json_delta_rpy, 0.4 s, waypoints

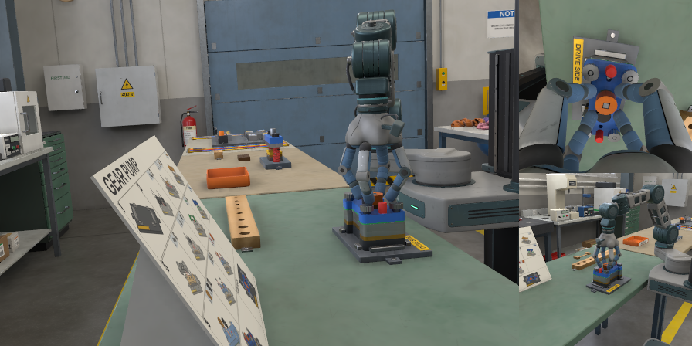R 337 287 962, 0 -1 -100, 80 -60 1, 44, tips 0 -32 158, 32 0 158, 0 31 157, -32 0 158. Base. Camera 656 1271 1177, -9 -98 -16, -99 10 -6

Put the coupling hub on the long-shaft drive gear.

{"arm": {"position": {"x": -14.4, "y": 1.2, "z": 64.5}, "grip": 0.61, "thumb": {"thumb_x": 0.0, "thumb_y": -28.0, "thumb_z": 0.1}, "index": {"index_x": 27.9, "index_y": 0.0, "index_z": 0.0}, "middle": {"middle_x": 0.0, "middle_y": 28.0, "middle_z": 0.0}, "ring": {"ring_x": -27.8, "ring_y": 0.0, "ring_z": 0.0}}}
